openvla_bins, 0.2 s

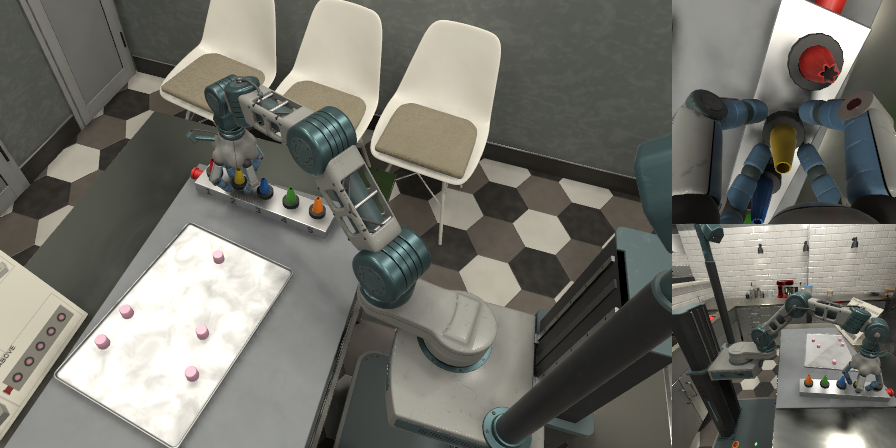R -243 -112 1231, -5 60 79, 75 -50 43, 49, tips 0 -35 157, 33 0 157, 0 33 157, -33 0 158. Base. Camera 993, 5 -60 -79

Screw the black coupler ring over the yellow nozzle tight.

128 128 128 128 122 120 47 128 136 127 117 128 125 128 117 125 140 128 125 128 128 128
